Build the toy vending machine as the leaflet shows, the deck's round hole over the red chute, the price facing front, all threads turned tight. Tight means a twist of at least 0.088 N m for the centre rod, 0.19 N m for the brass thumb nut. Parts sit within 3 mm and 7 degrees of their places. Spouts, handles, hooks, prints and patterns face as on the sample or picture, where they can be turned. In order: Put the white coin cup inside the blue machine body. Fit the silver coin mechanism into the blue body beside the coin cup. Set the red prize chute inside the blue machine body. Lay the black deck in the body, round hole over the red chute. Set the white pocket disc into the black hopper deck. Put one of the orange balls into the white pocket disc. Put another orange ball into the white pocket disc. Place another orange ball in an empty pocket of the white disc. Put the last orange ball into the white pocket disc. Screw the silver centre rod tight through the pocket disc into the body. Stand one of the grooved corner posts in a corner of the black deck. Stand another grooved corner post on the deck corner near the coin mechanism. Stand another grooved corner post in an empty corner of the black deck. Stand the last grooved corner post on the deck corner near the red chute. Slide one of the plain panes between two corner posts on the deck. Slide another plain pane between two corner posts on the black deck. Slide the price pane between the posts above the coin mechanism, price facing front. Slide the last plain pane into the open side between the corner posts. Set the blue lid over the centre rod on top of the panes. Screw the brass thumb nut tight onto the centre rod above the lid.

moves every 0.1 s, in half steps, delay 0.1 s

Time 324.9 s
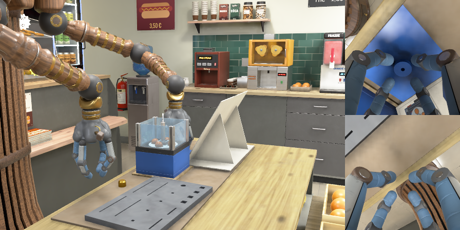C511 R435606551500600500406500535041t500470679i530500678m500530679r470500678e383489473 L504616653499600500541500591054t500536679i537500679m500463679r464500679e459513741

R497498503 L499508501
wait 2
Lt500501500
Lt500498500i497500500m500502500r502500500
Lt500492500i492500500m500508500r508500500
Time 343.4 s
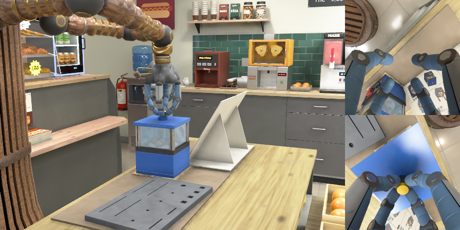C511 R492565604500600500537501593020t500481678i520500678m500521678r480500678e439469517 L488562681500600500542500591056t500538679i538500679m500462679r462500679e443483775

R499502501500592500500
R499502501500592500500e504502507
R499502501501592499500
R500502500501592499500e501504501
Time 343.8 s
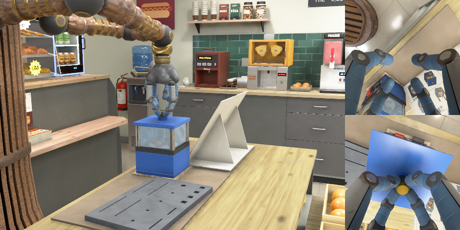C511 R492565604500600500589500546020t500481678i520500678m500520678r480500678e439469517 L488562681500600500542500591056t500538679i538500679m500462679r462500679e443483775

R500502500500590500500
R500502500500590500500e504498507
R500502500501592499500
R499502499501592499500e500502500
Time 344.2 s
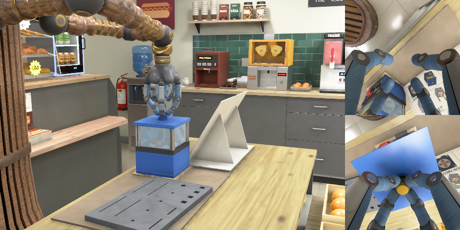C511 R492565604499600500598500478020t500481678i520500678m500520678r480500678e439468517 L488562682500600500542500591056t500538679i538500679m500462679r462500679e443483775

R499502499501592499500
R499502499500592500500e503506503
R499502499500592500500
R499502499499592499500e504498507
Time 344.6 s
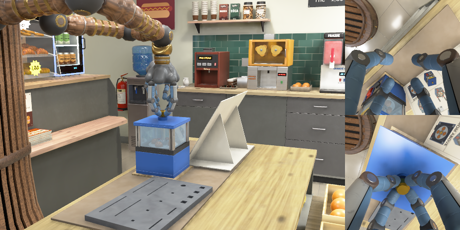C511 R492565604499600500559500419020t500481678i520500678m500521678r480500678e439468517 L488562682500600500542500591056t500538679i538500679m500462679r462500679e443483775

R499502499499592499500
R499502499500586500500e503500506
R499502499501568499500
R499502499501544499500
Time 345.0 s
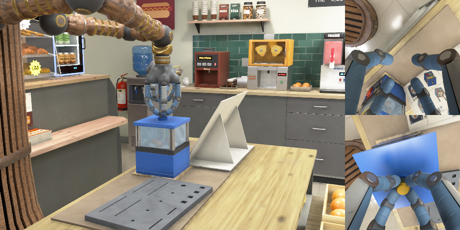C511 R492565604500600500497500400020t500481678i520500678m500521678r480500678e439467518 L488562682500600500542500591056t500538679i538500679m500462679r462500679e443483775

R499502499500522500500
hold
hold
R499498499500500500500
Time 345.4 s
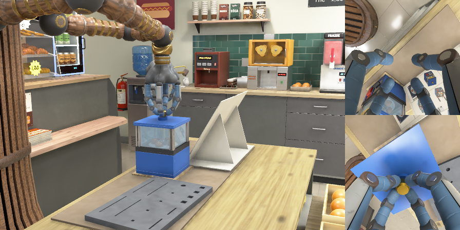C511 R492565604500600500481500402020t500481678i520500678m500521678r480500678e439467518 L488562682500600500542500591056t500538679i538500679m500462679r462500679e443483775

hold
hold
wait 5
R497500497500502500500t499519489i476499485m501473483r525501485
R497502497t500509495i489499494m500487493r512500494
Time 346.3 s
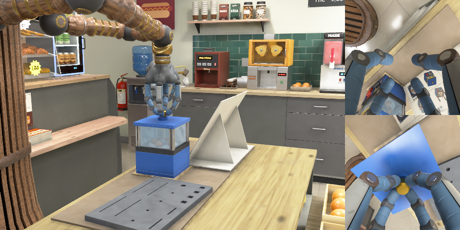C511 R492565604500600500481500402020t500481678i520500678m500521678r480500678e439467517 L488562682500600500542500591056t500538679i538500679m500462679r462500679e443483775

R499502499500498500500t500499500i500500501m500500501r500500501
R499502499499490499500i501500500m500501500r499500500
R497502497500472500500t500498500i502500500m501501500r499500500
R497502497500450500500t500498499i502499499m501502499r499501499e501506501
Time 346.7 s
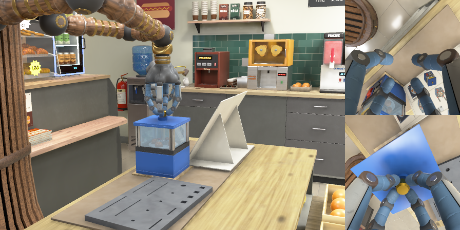C511 R492565604500600499487499401024t500479679i521501679m499523679r478499679e439468518 L488562682500600500542500591056t500538679i538500679m500462679r462500679e443483775

R499500499501428499500t500496499i504499499m501503499r497501499
R497498500501414499500t500493500i506500500m500505500r493501500e501506501
R496496499500408500500t500495501i505500501r493501500
R496494499500408500500t500497501r495500501e501504501
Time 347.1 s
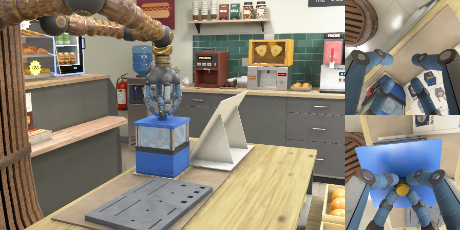C511 R492565604500600500543500410033t500473678i526500678m500526678r474500678e439468517 L488562682500600500542500591056t500538679i538500679m500462679r462500679e443483775

R497496497500408500500r499500501
R497498497500406500500m500501500e501506501
R497500497500406500500
R499498499500408500500r501500500e504500507
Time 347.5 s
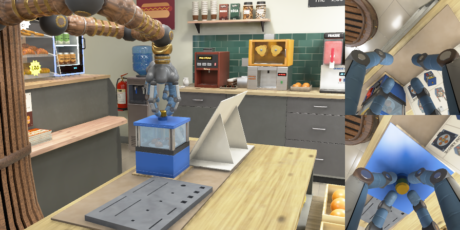C511 R492565604500600500592500461036t500472679i528500678m500528679r471500679e439469517 L488562682500600500542500591056t500538679i538500679m500462679r462500679e443483775

R499498499500408500500i501500500
R496498499500408500500e501504501
R496498499500408500500
R497498497500408500500e503508503
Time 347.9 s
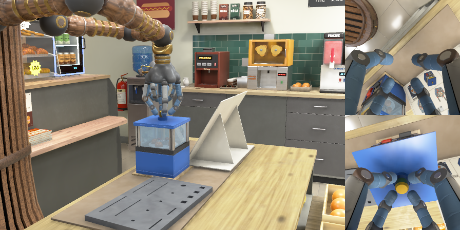C511 R492564604500600500595500530037t500472679i528500679m500528679r471500679e439469517 L488562682500600500542500591056t500538679i538500679m500462679r462500679e443483775

R497500497500408500500
R499500499500408500500e504502507
R497500500500408500500
R497496500500406500500e501506501
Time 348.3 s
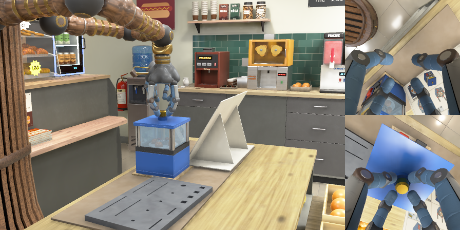C511 R492565604499600500552500585037t500472679i528500679m500528679r471500679e439470517 L488562681500600500542500591056t500538679i538500679m500462679r462500679e443484775

R497498497500406500500
R497500497500408500500e501504501
R496500499500408500500
R497498500500408500500e504502507
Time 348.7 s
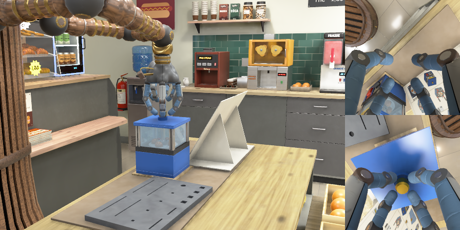C511 R492565604499600500482500598037t500472679i528500679m500528679r471500679e439470517 L488562682500600500542500591056t500538679i538500679m500462679r462500679e443483775

R499498499500408500500
R497498497501408499500e501504501
R496498499501408499500
R496498499500408500500e501502501
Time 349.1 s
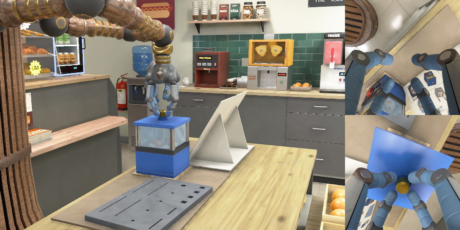C511 R492564604499600500422500563037t500472679i528500679m500528679r471500679e439470517 L488562682500600500542500591056t500538679i538500679m500462679r462500679e443483775

R497500497500408500500
R499498499500406500500e501506501
R497498500500406500500e501504501
R497498500501408499500e501502501
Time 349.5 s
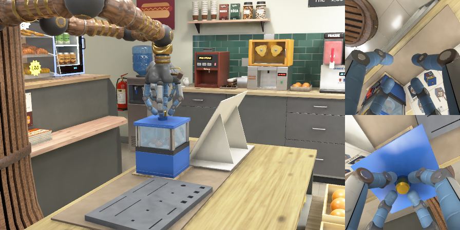C511 R492564604499600499400499495037t500472679i528500679m500528679r471500679e439471517 L488562682500600500542500591056t500538679i538500679m500462679r462500679e443483775

R496500499501408499500
R497498497500412500500e501504504
R497498497500428500500
R499498499500446500500
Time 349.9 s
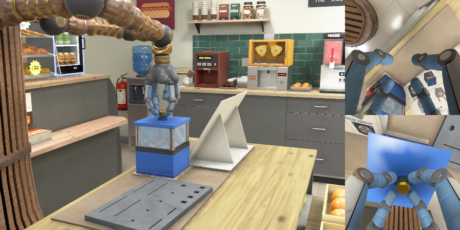C511 R492565604500600500425500434037t500472679i528500679m500528679r471500679e439471517 L488562681500600500542500591056t500538679i538500679m500462679r462500679e443484775

R499496499500472500500e503500503
hold
hold
hold
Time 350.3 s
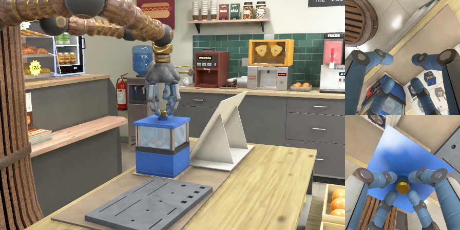C511 R492564604500600500439499421037t500472679i528500679m500528679r471500679e439471517 L488562682500600500542500591056t500538679i538500679m500462679r462500679e443483775

R497498497500504500500t500504500i497500500m500497500r504500500
R497498497500506500500t500505500i492500500m500492500r509500500
R499498499501508499500t500505500i490500500m500490500r506500500
R497498500501512499500t500505500i495500500m500495500r506500500
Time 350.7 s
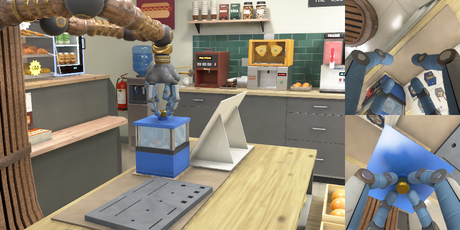C511 R492564604500600500436500423029t500476679i524500679m500524679r476500679e439471517 L488562682500600500542500591056t500538679i538500679m500462679r462500679e443483775

R496500499500526500500t500505500i495500500m500499500r505500500
R496500499500546500500t500502498i496500497m500495497r505500497e504498507
R499498499500568500500t500509494i484501491m500483491r516500491
R499498499500584500500t500515490i475501484m500474484r525499484
